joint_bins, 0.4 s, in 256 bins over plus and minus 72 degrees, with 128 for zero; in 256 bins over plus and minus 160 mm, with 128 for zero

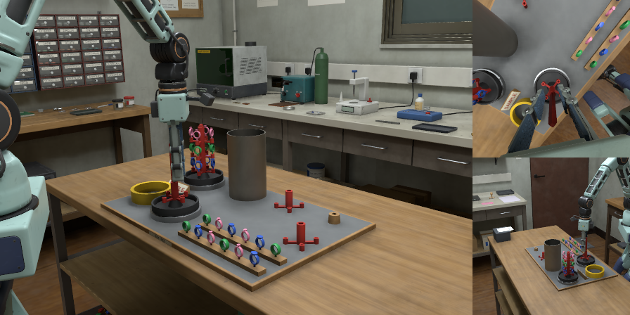R joints -34 24 5 113 -3 43 56, 381 268 123, 1 0 -100, -27 -96 -1, 34. Torso joints 403. Base. Camera 215 -782 429, 27 93 -26, 96 -29 -3

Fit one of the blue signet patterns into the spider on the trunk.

146 123 131 131 127 129 90 53 128 128 128 128
